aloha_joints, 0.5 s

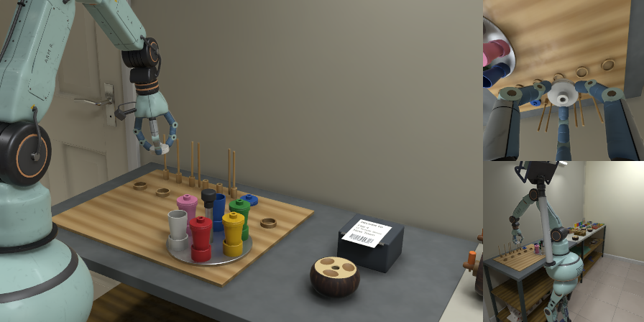R joints -11 22 108 -10 41 -24, 484 69 183, 11 -8 -99, 75 67 3, 44, tips 0 -30 146, 25 14 146, -27 16 146. Torso joints 317. Base. Camera -617 -914 683, 79 51 -35, 55 -84 1
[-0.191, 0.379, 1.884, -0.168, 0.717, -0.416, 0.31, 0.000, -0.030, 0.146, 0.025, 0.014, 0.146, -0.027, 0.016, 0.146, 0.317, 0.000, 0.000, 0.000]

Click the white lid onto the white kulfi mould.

[0.014, 0.219, 2.222, -0.204, 0.504, -0.640, 0.21, 0.000, -0.017, 0.142, 0.010, 0.006, 0.140, -0.011, 0.006, 0.140, 0.317, 0.000, 0.000, 0.000]
